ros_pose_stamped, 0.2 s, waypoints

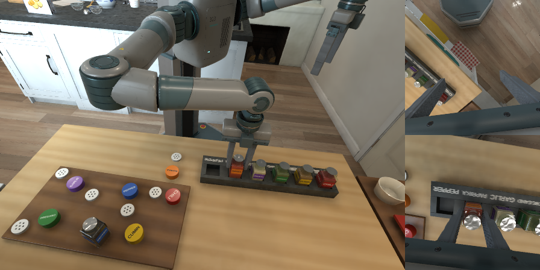R 535 -391 79, 0 0 -100, 82 57 0, 44. L 586 -17 318, 0 0 -100, 0 100 0, 128. Base. Camera 703 -799 593, -45 58 -68, 75 65 5
right_pose: {position: {x: 0.5350, y: -0.3912, z: 0.0788}, orientation: {x: -0.462, y: -0.887, z: 0.002, w: 0.001}}
right_gripper: {position: 0.0436}
left_pose: {position: {x: 0.5861, y: -0.0169, z: 0.3181}, orientation: {x: 0.000, y: -1.000, z: -0.001, w: 0.001}}
left_gripper: {position: 0.1280}
base: {forward: 0.0000, left: 0.0000, turn_left: 0.000}

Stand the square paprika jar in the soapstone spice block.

right_pose: {position: {x: 0.5352, y: -0.3913, z: 0.0665}, orientation: {x: -0.462, y: -0.887, z: 0.002, w: 0.000}}
right_gripper: {position: 0.0335}
left_pose: {position: {x: 0.5862, y: -0.0167, z: 0.3180}, orientation: {x: 0.000, y: -1.000, z: -0.001, w: 0.001}}
